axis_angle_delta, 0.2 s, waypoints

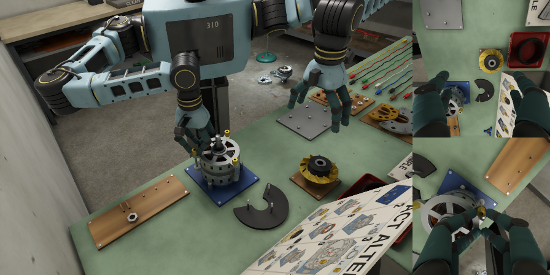R 368 -57 121, 0 0 -100, -41 -91 0, 12, tips 19 -14 130, 19 14 131, -19 7 128, -19 -8 128. L 423 241 220, 0 0 -100, 87 49 0, 108, tips 19 62 132, 19 -62 131, -19 -62 131, -19 63 131. Base. Camera 917 -51 611, -76 3 -65, 11 99 -9

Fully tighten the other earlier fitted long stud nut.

right position: -0.1 -0.8 0.0; rotation: 0.01 -0.01 1.00 23.7; gripper: 1.6; thumb: 0.0 -0.2 0.0; index: 0.0 0.2 0.0; middle: 0.0 0.6 0.1; ring: 0.0 -0.4 0.1
left position: 0.0 0.0 0.0; gripper: 10.9; thumb: 0.0 0.0 0.0; index: 0.0 0.0 0.0; middle: 0.0 -0.1 0.1; ring: 0.0 0.0 0.0
base: 0.0 0.0 0.0
